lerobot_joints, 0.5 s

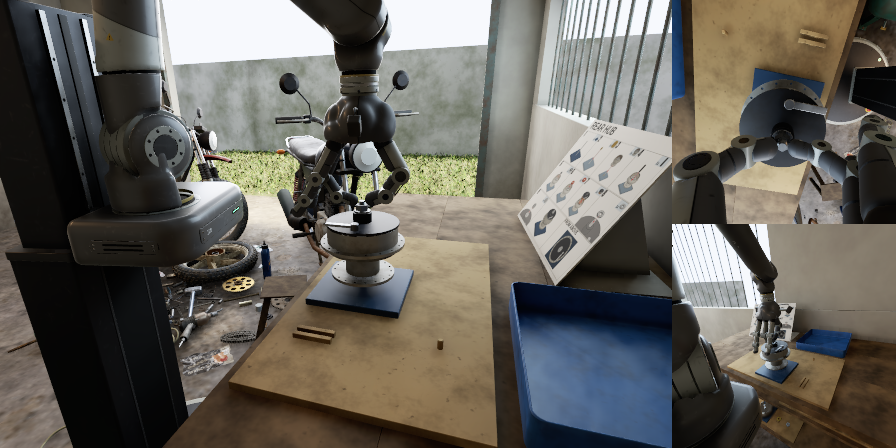R joints -58 -1 -58 129 -17 60 168, 429 -1 174, 0 0 -100, -100 6 0, 11, tips 0 -19 158, 30 103 174, 0 15 161, -30 95 176. Torso joints 692. Camera 475 -635 361, -13 93 -33, 99 13 -3
{"j1.pos": -58.0, "j2.pos": -1.1, "j3.pos": -57.7, "j4.pos": 129.1, "j5.pos": -17.2, "j6.pos": 60.0, "j7.pos": 168.2, "grip.pos": 7, "thumb_x.pos": 0.0, "thumb_y.pos": -19.5, "thumb_z.pos": 158.5, "index_x.pos": 30.3, "index_y.pos": 102.8, "index_z.pos": 173.5, "middle_x.pos": 0.0, "middle_y.pos": 14.7, "middle_z.pos": 160.8, "ring_x.pos": -30.3, "ring_y.pos": 95.3, "ring_z.pos": 176.2, "t1.pos": 691.9}

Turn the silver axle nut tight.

{"j1.pos": -75.4, "j2.pos": -0.5, "j3.pos": -75.2, "j4.pos": 128.9, "j5.pos": -16.6, "j6.pos": 59.9, "j7.pos": 173.6, "grip.pos": 0, "thumb_x.pos": 0.0, "thumb_y.pos": -5.0, "thumb_z.pos": 149.7, "index_x.pos": 30.3, "index_y.pos": 108.9, "index_z.pos": 169.3, "middle_x.pos": 0.0, "middle_y.pos": -8.6, "middle_z.pos": 145.6, "ring_x.pos": -30.3, "ring_y.pos": 95.2, "ring_z.pos": 176.3, "t1.pos": 692.2}
